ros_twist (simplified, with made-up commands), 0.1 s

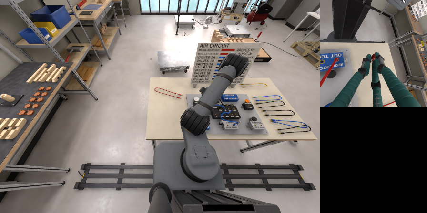R 380 -65 171, -48 59 -65, -41 50 76, 15. Base. Head 0 57. Camera 9 169 836, 54 0 -84, 0 -100 0

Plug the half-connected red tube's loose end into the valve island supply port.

twist: {linear: {x: 0.002, y: -0.036, z: 0.128}, angular: {x: -0.18, y: 0.01, z: -0.08}}
gripper: {position: 0.000}
cmd_vel: {linear: {x: 0.000, y: 0.000}, angular: {z: 0.00}}
head: {pan: 0.00, tilt: 0.00}
